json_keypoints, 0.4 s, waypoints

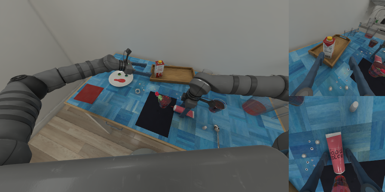R 359 -266 17, 0 0 -100, -92 39 0, 62. L 629 -58 131, 23 -89 -41, -97 -25 -1, 89. Camera 93 -5 567, 58 -4 -81, -7 -100 0
{"right": {"points": [358.9, -266.6, 137.2, 397.2, -282.4, 17.3, 321.3, -250.2, 17.1]}, "left": {"points": [602.0, 48.6, 180.1, 576.6, -71.0, 131.0, 681.8, -44.3, 131.7]}}

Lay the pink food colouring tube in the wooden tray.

{"right": {"points": [359.1, -266.7, 136.2, 397.6, -282.5, 16.3, 321.7, -250.4, 16.0]}, "left": {"points": [553.3, 91.3, 195.6, 526.4, -27.9, 146.6, 631.8, -2.4, 146.7]}}
